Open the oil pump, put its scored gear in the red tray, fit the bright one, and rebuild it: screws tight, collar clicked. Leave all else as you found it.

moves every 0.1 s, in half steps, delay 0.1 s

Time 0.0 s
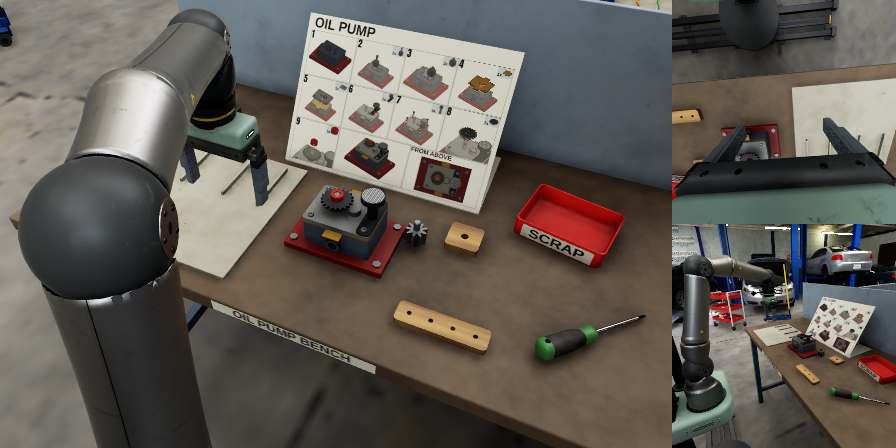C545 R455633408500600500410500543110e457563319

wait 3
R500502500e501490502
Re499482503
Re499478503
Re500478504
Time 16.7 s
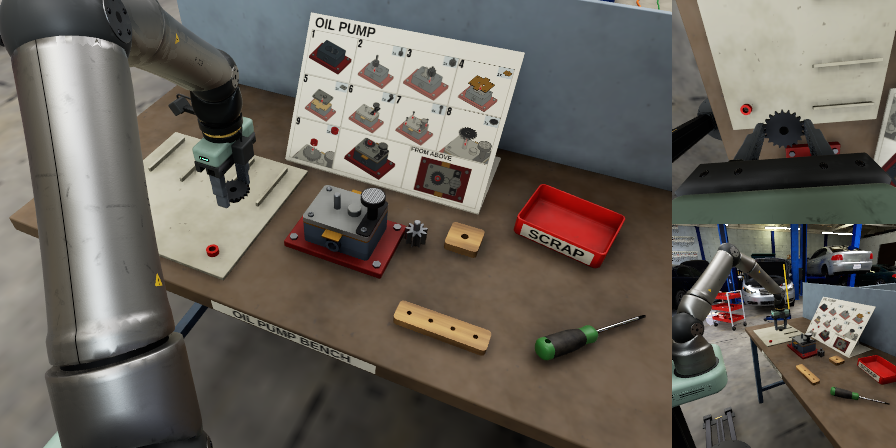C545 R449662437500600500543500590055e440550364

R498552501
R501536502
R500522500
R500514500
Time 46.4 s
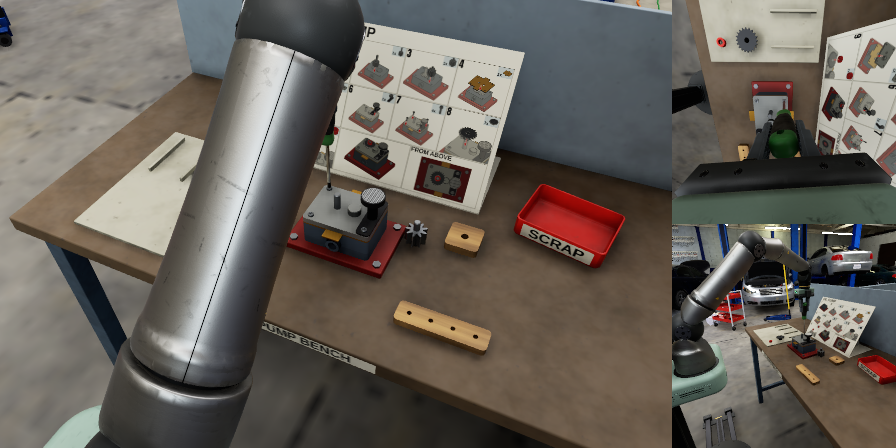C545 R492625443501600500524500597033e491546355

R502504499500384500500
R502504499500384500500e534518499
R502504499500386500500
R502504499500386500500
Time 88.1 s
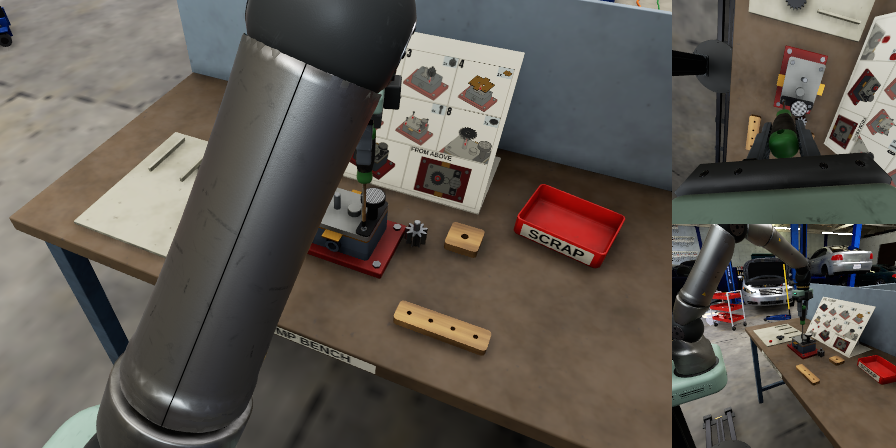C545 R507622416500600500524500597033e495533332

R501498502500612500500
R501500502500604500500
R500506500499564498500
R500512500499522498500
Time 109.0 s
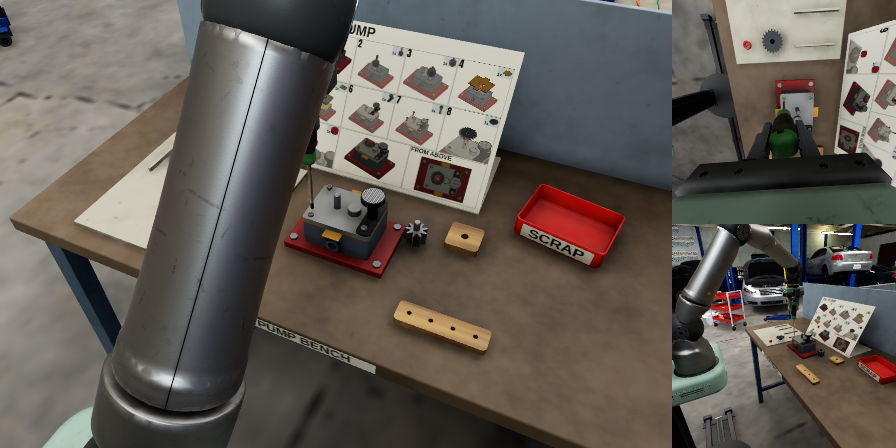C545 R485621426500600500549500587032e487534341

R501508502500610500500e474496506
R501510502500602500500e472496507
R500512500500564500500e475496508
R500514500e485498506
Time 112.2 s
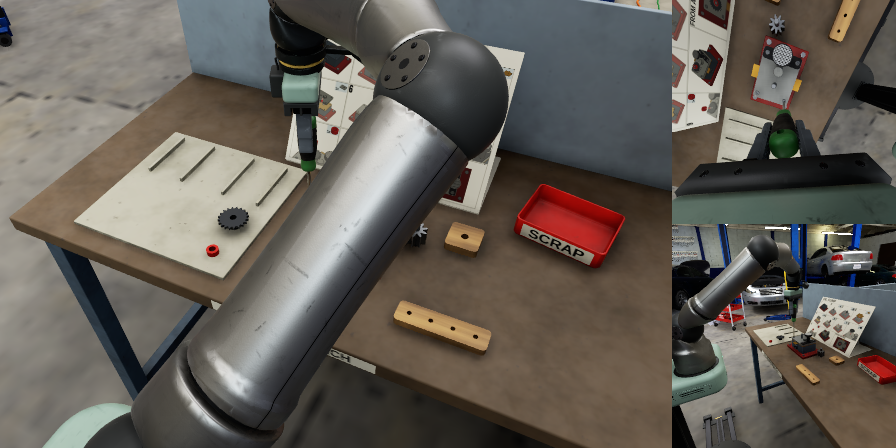C545 R485625426500600500508500400033e517555343

R501496502500434500500
R502488499500484500500
R502488499500544500500e493486494
R500494500500590500500e484474491
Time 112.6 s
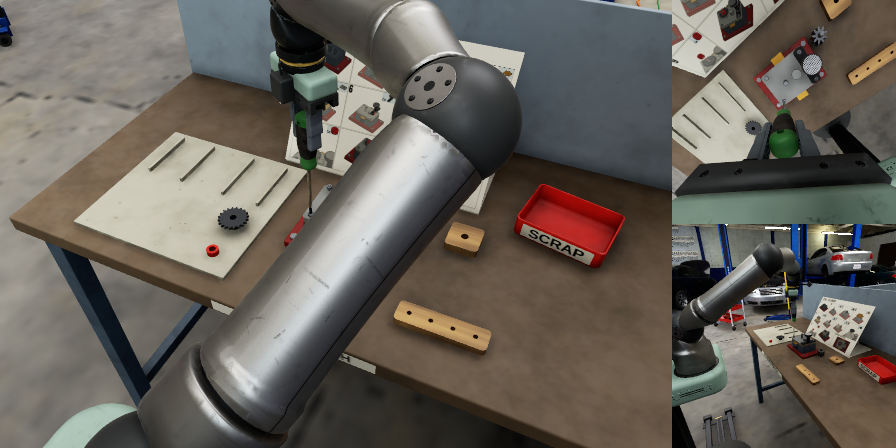C545 R485624427500600500553500415033e520559343

R499500498500608500500
R499500498500612500500
R499498498500612500500e471466492
R500498500500612500500
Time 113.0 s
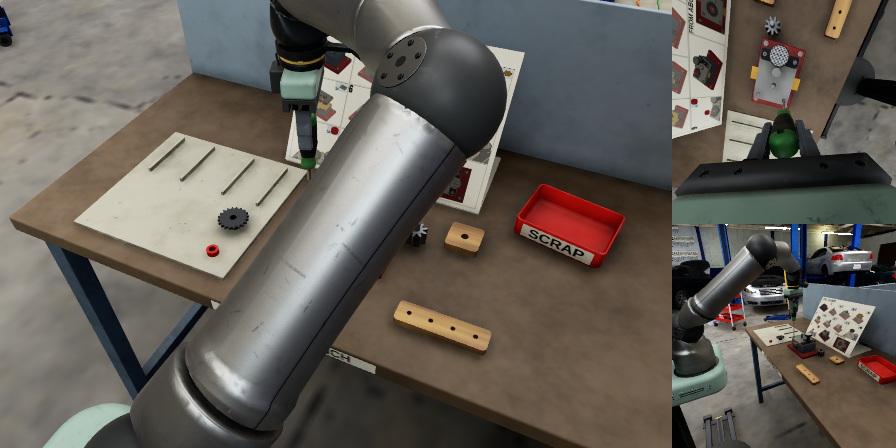C545 R485623426500600500480500402032e515552342

R499500498500612500500
R497500499500612500500e465470494
R499498498500612500500
R500500500500612500500
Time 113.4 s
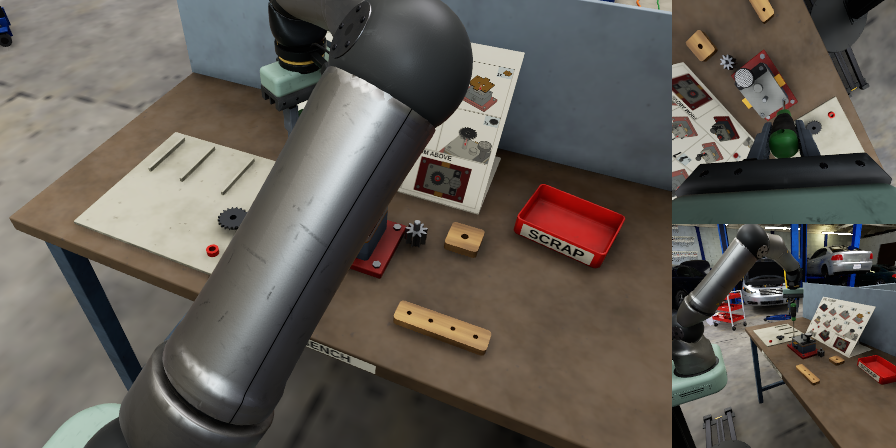C545 R485623426500600500413500451032e507545341

R498500501500612500500e465476499
R498500501500612500500
R500500500500612500500e468482500
R498498501500610500500
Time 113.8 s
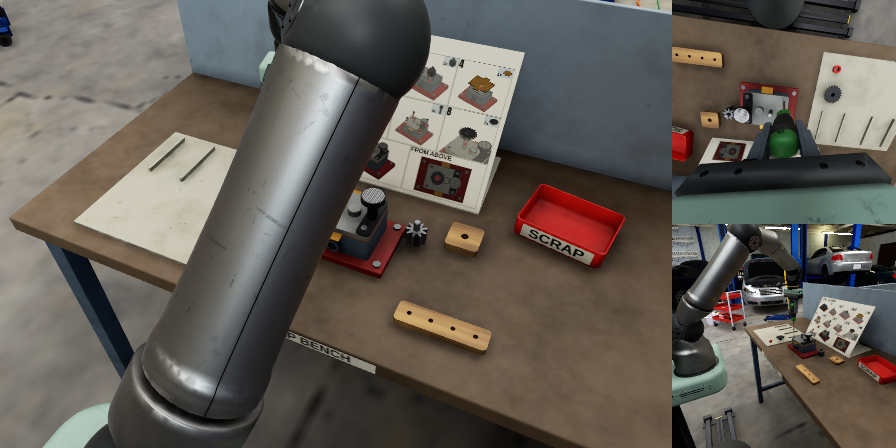C545 R485624426500600500406500534032e499539340

R498498501500612500500
R498500501500612500500
R498500501500612500500e471488503
R501500502500612500500
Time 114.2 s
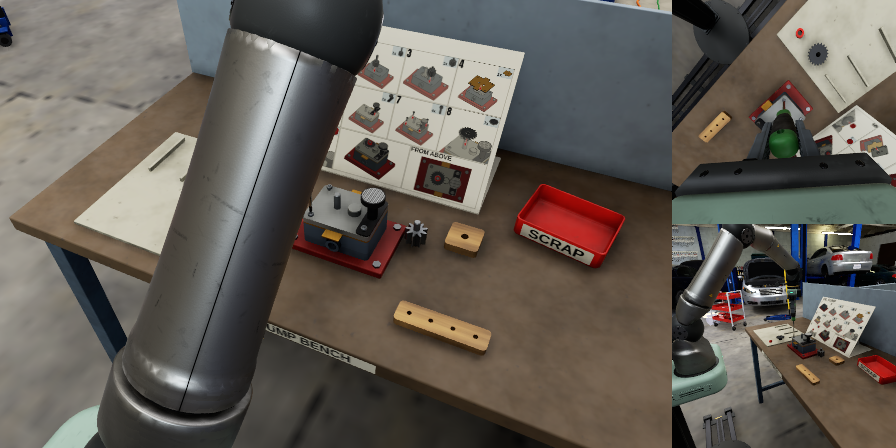C545 R484623426500600500463500593032e491536341

R501498502500612500500
R499500503500612500500e473492502
R501500502500612500500
R503500501500604500500
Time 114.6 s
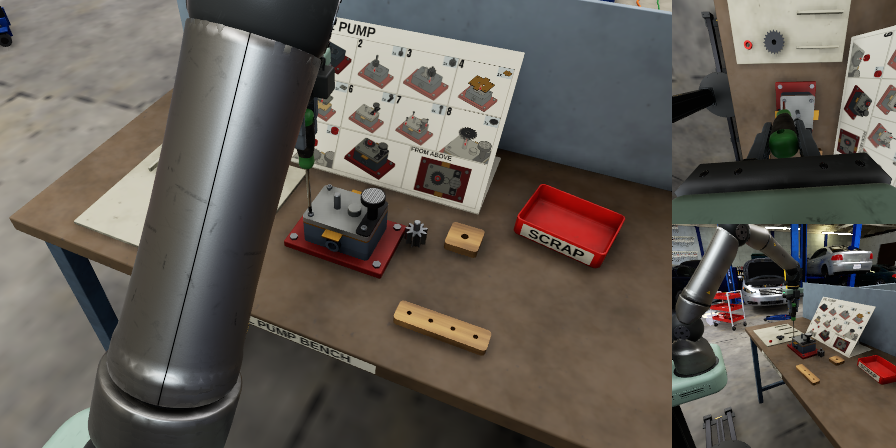C545 R484623427500600500546500589032e485534342

R500506500501564497500
R500512500
R500510500500502500500
hold
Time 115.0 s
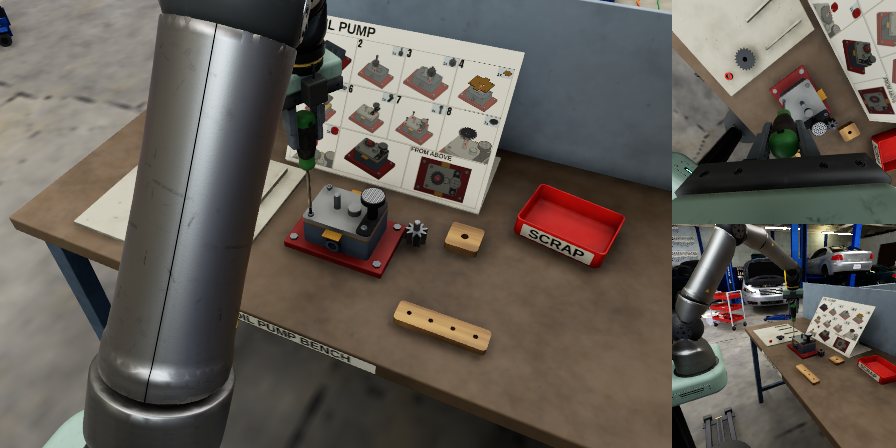C545 R484624427500600500583500555033e481533342

R500504500500500500500
hold
R500504500500492500500
R500504500500452500500e519506499
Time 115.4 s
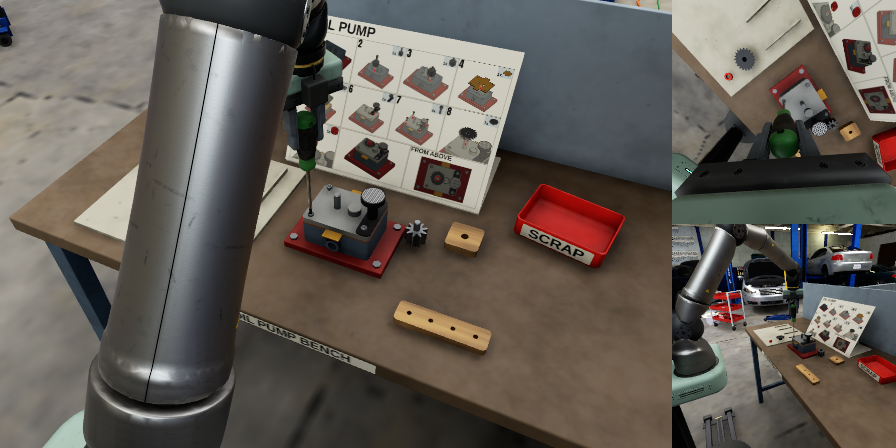C545 R484625427500600500583500556033e481533342

R499504498500408500500
R501504497500390500500
R501504497500386500500
R502504499500386500500e536512499
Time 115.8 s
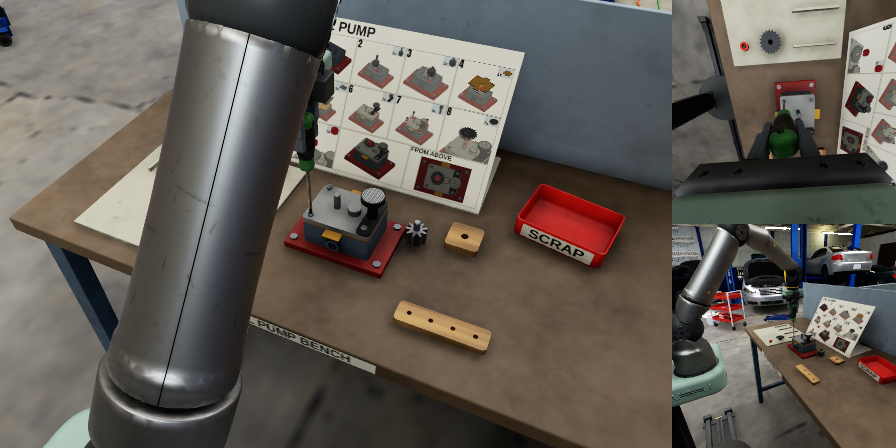C545 R484625426500600500532500595033e485534342

R502504499500386500500
R502504499500386500500
R501504497500384500500e536516499
R502504499500384500500
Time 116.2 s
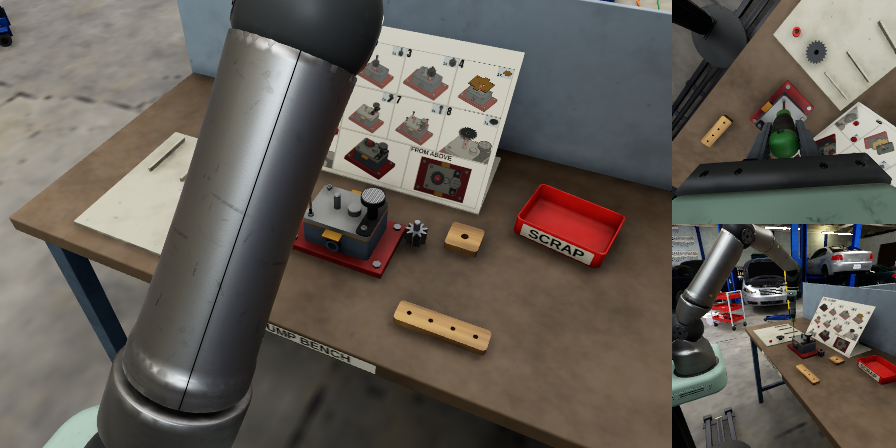C545 R484625426500600500449500586033e492536341

R502504499500386500500e540520499
R502504499500386500500
R502504499500386500500
R502504499500386500500e541528501
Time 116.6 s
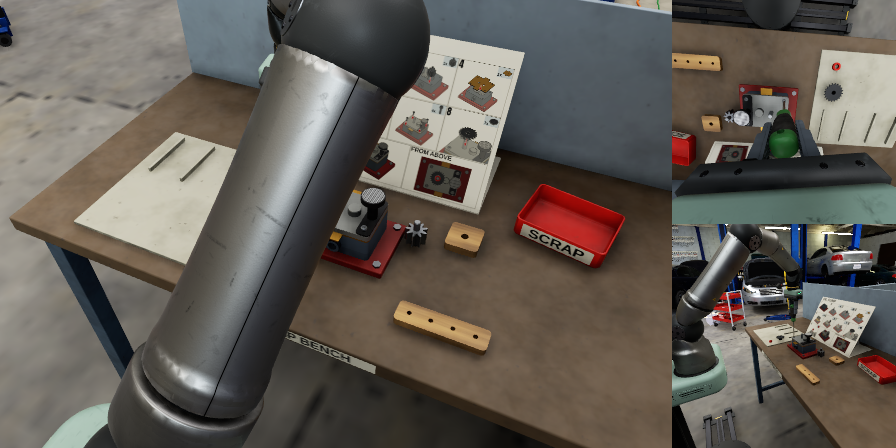C545 R485625426500600500402500518033e500540341

R503504501500384500500
R504504500501384502500
R503504501500386500500e540534504
R501504502500386500500
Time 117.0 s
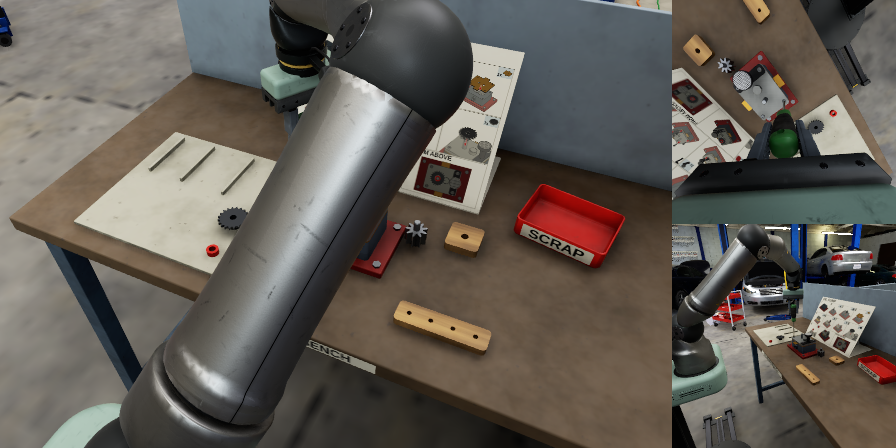C545 R485625426500600500422500437033e508546341

R503504501500386500500
R503504501501386502500e536538505
R501504502500386500500
R501504502500384500500e533542508
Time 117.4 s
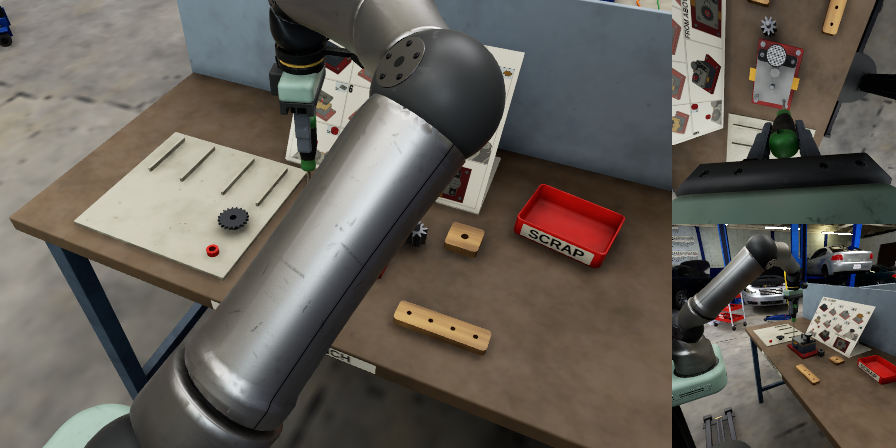C545 R485625426500600500496500400033e516553342

R501504502501392502500
R503496501501434502500
R500488500500484500500
R499488498500542500500
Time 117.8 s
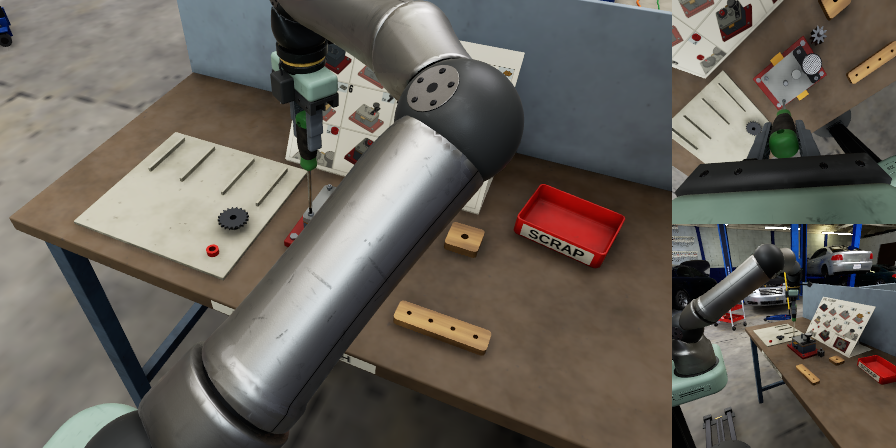C545 R485624427500600500554500416033e521560344

R502496499500588500500e482472492
R502500499500608500500
R499498498500612500500e473466491
R499498498500612500500
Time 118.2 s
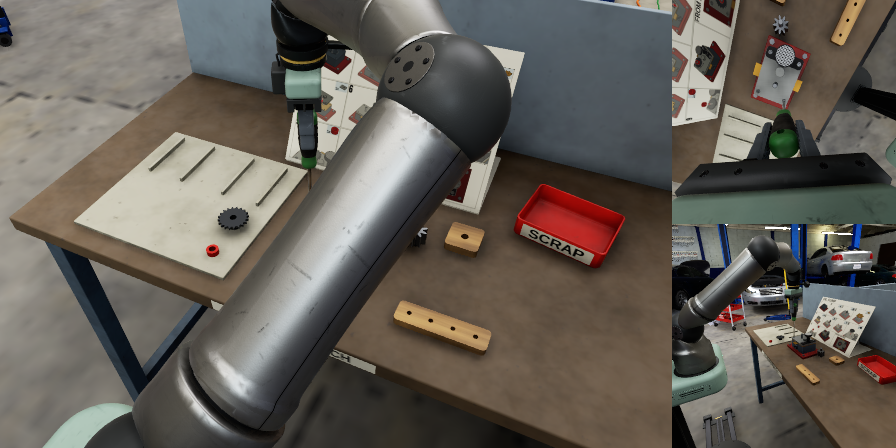C545 R485623426500600500481500402032e515552342

R499500498500612500500
R499500498500612500500e467468494
R497498499500612500500
R500498500500612500500
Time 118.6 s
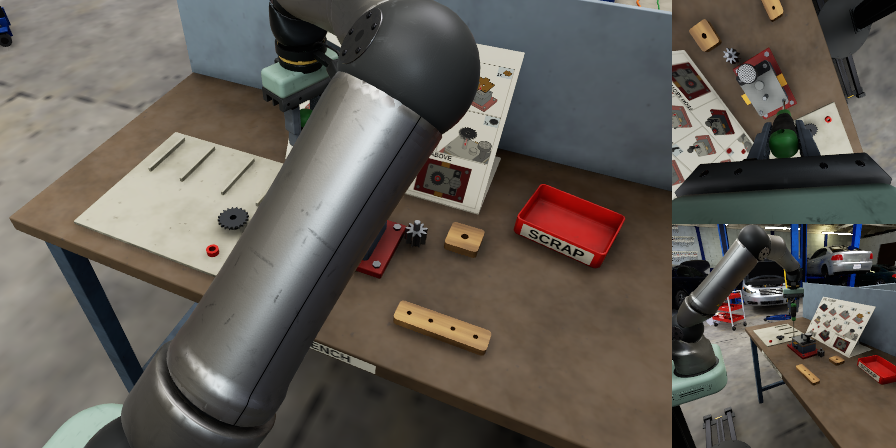C545 R485623426500600500419500441032e510547341

R497498499500612500500e464474497
R497500499500612500500
R500502500500612500500
R498500501500612500500e466480501
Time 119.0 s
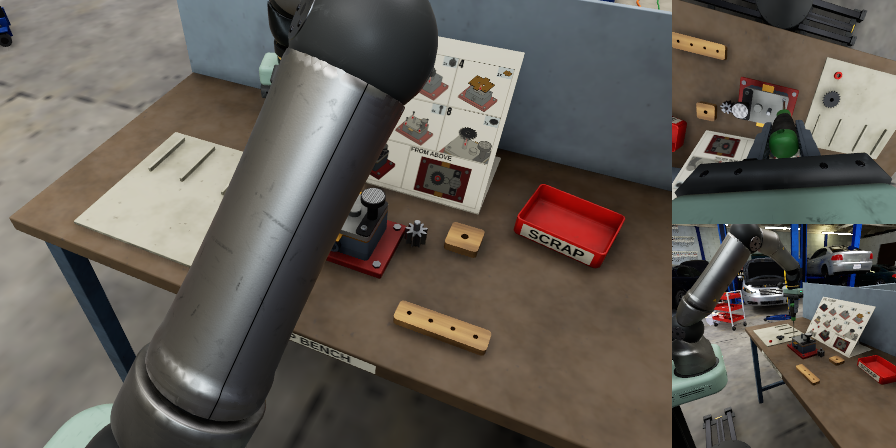C545 R485623426500600500403500523032e501541340

R498498501500612500500
R501498502500612500500
R499500503500612500500e469488504
R499500503500612500500
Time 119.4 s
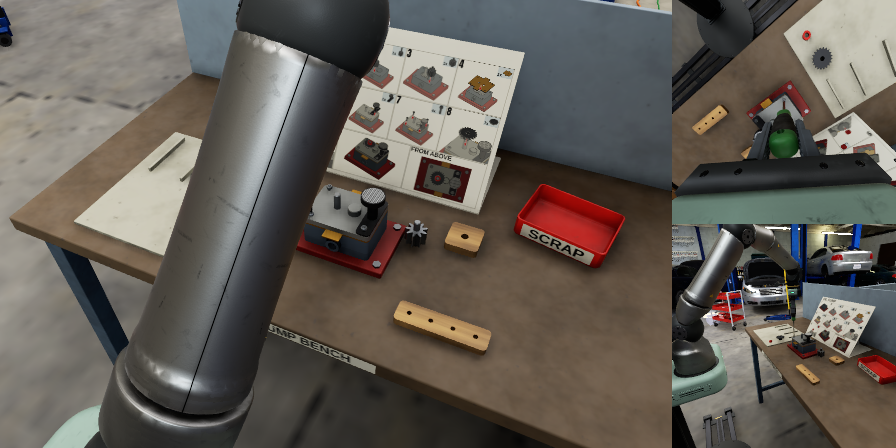C545 R484623426500600500454500589032e493536341

R500500500500612500500
R498498501500612500500
R501500502500612500500e477492502
R503500503500612500500
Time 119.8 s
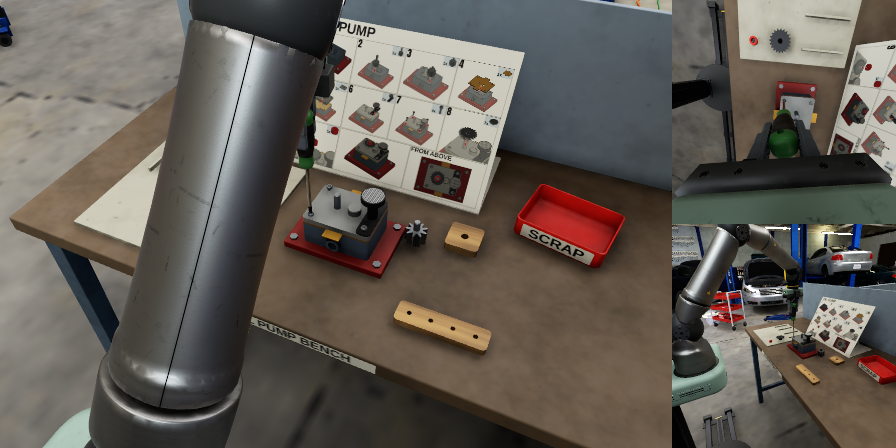C545 R484623426500600500537500593032e486534341

R501500502500604500500
R498506501502564499500
R500512500
R502510499500504500500
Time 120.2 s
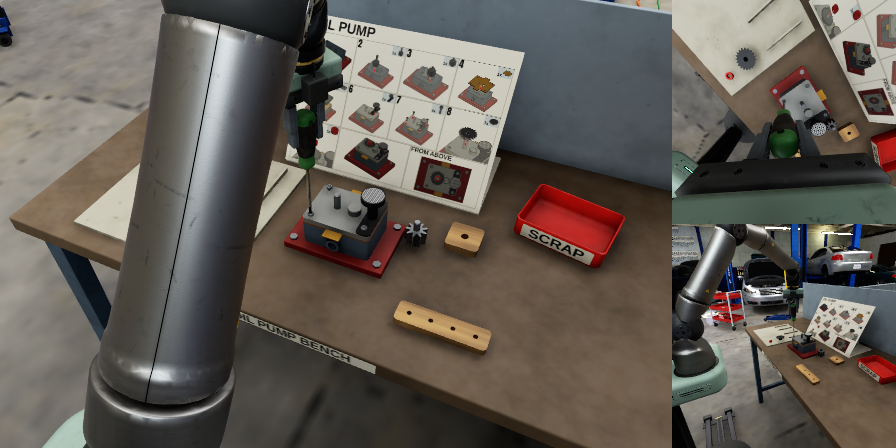C545 R484624427500600500583500556033e482533342

hold
hold
R499504498500450500500
R499504498500404500500e527508498
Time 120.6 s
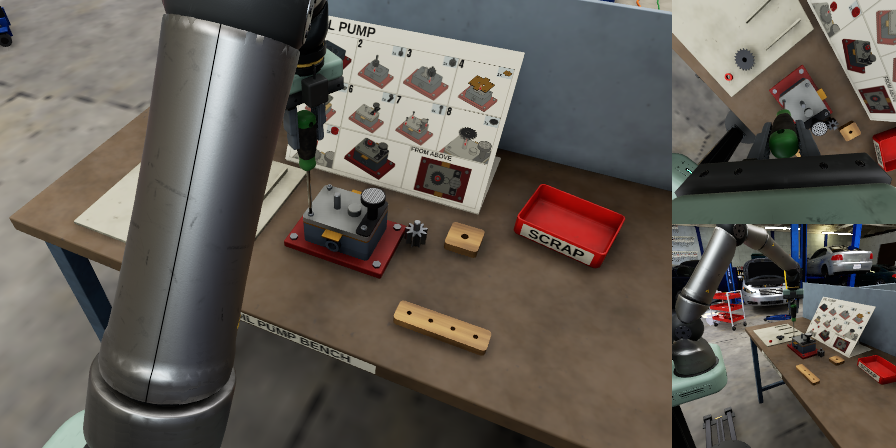C545 R485624427500600500581500559032e482533342

R499504498500388500500
R501504497500386500500
R499504498500386500500e533512498
R501504497500384500500
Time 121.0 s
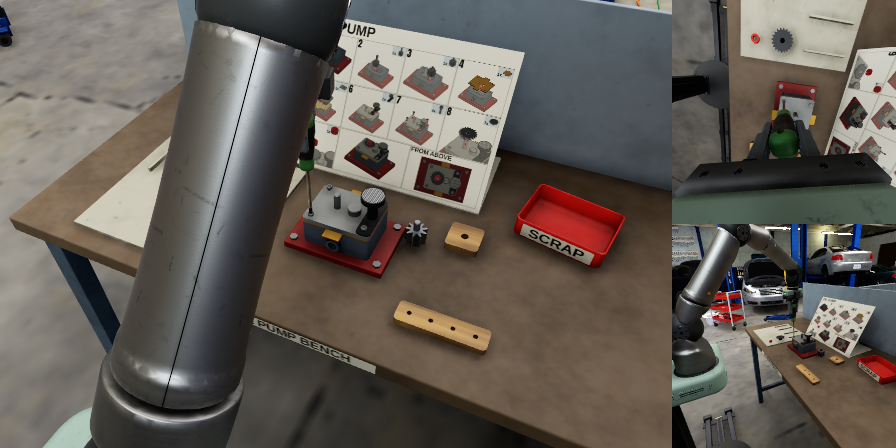C545 R484624426500600500511500599033e487534341

R502504499500384500500
R502504499500386500500e539516500
R502504499500386500500
R504504499500386500500
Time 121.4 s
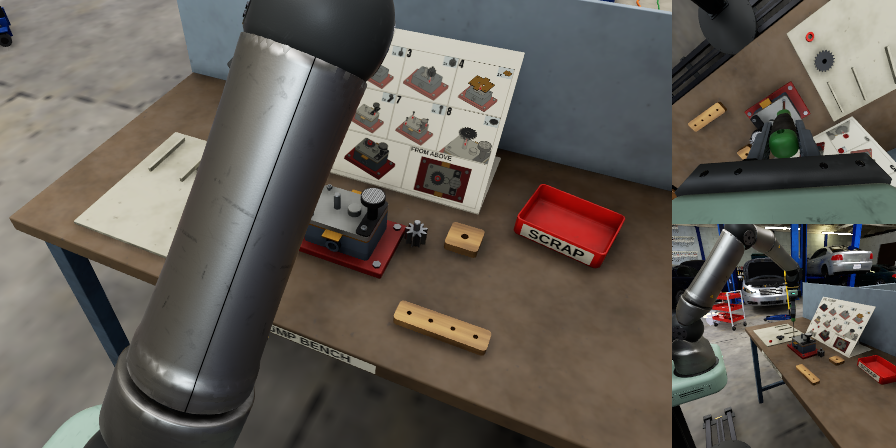C545 R484624426500600500432500573033e494537341

R502504499500386500500e540524499
R502504499500384500500
R504504500500386500500
R503504501500386500500e542530503
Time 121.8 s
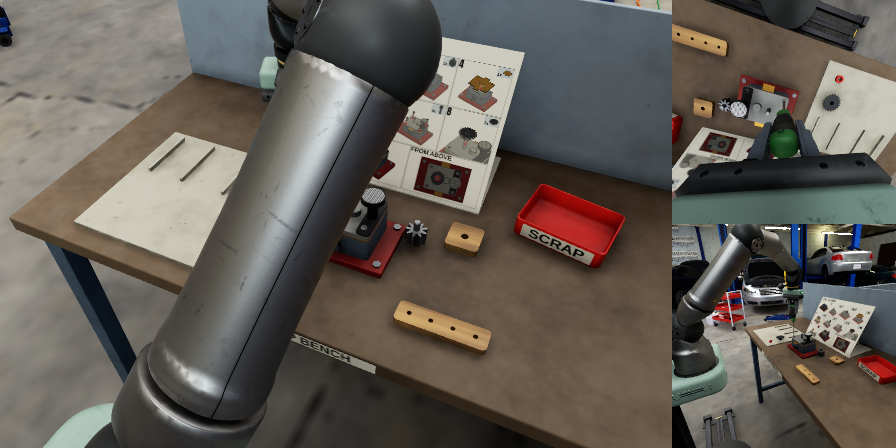C545 R485624426500600500400500496033e502542341

R503504501500384500500
R503504501501384502500
R503504501501386502500e540536504
R501504502500386500500
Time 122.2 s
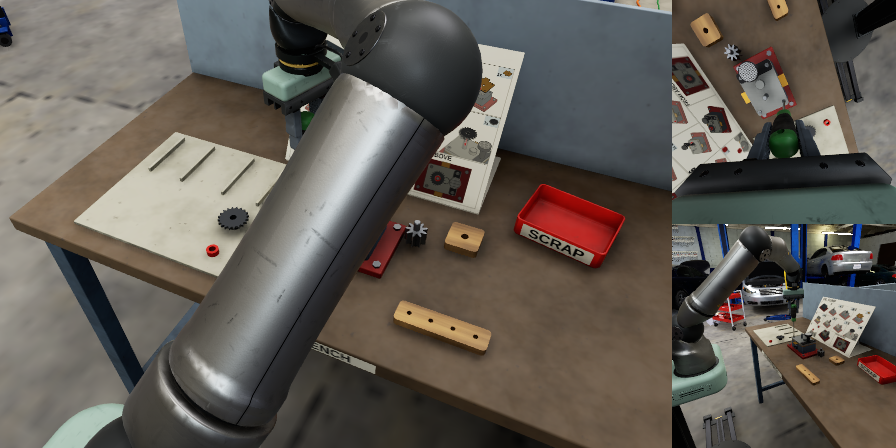C545 R485624426500600500446500416033e512550342

R501504502500386500500e537540507
R501504502501386502500
R503504501501386502500
R501502502501394502500e528540506
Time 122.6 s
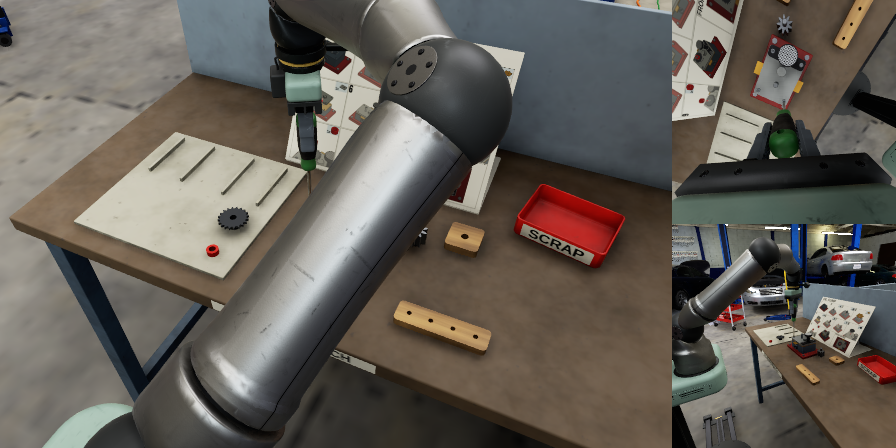C545 R485624426500600500518500402033e517555343

R500496500500432500500
R500488500501482502500
R502488499501542502500
R502494499500590500500e480470493
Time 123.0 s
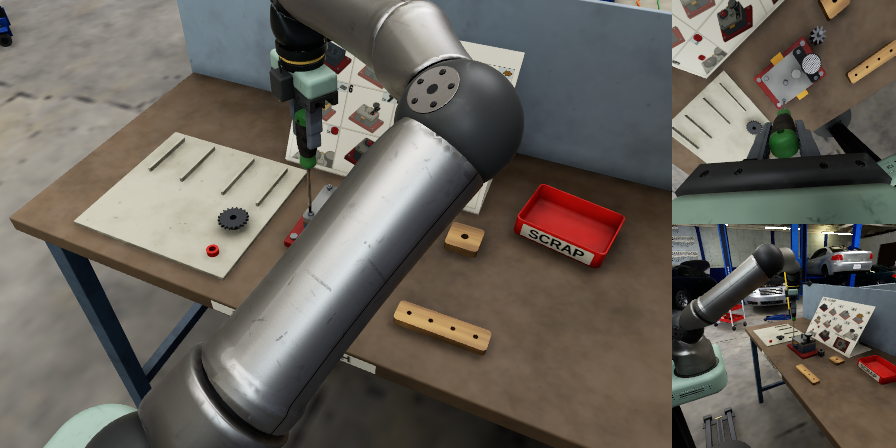C545 R485623426500600500549500413032e521560343

R500500500500608500500
R499500498500612500500
R499498498500612500500e469464493
R499498498500612500500
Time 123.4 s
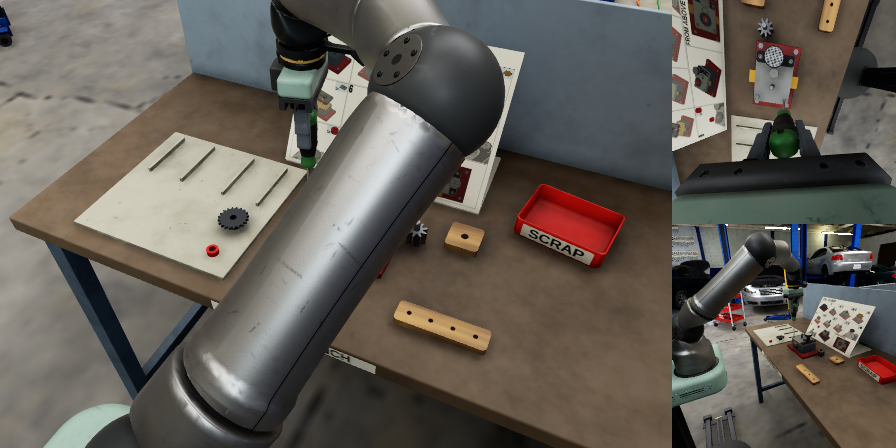C545 R485623426500600500470500405032e515552341

R499500498498612501500
R499500498500612500500e466472496
R498500501500612500500
R499498498500612500500
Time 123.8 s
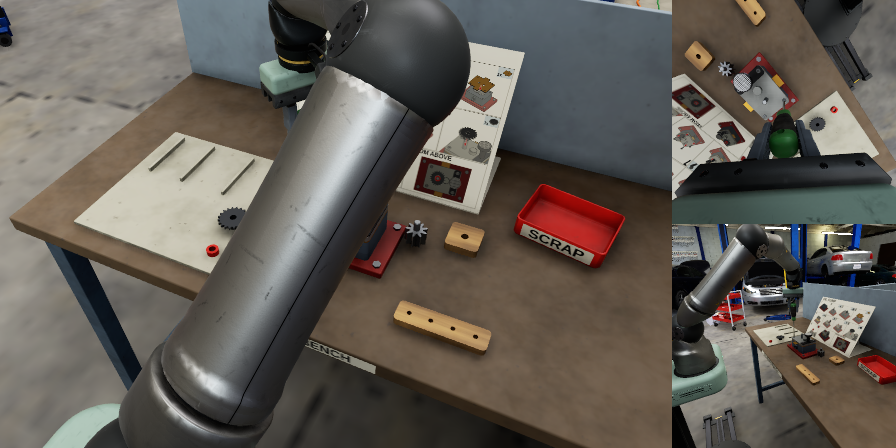C545 R485623426500600500408500460032e508545340

R497498499500612500500e465474499
R498500501500612500500
R500502500500610500500
R496498501500612500500e466482501
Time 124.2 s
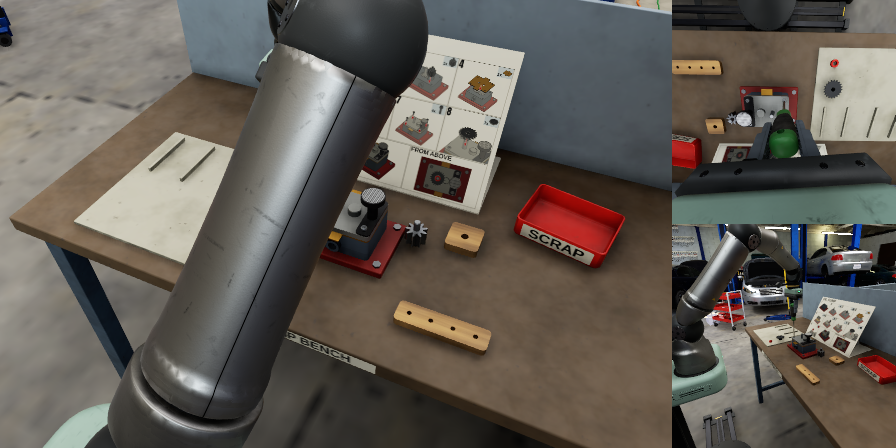C545 R485623426500600500410500543032e500540340

R498498501500612500500
R501500502500612500500
R499500503500612500500
R498500501500612500500e473490502
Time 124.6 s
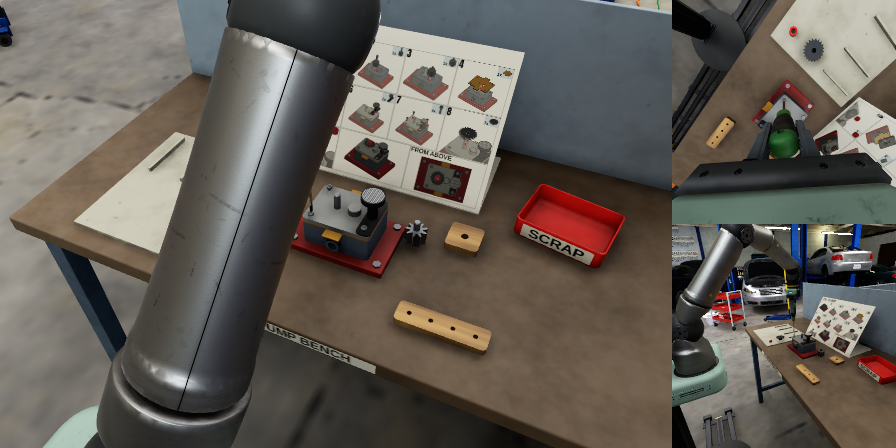C545 R484623426500600500473500596032e492536341

R501500502500612500500
R501500502500612500500
R501498502502612499500
R501500502502604499500e479494502
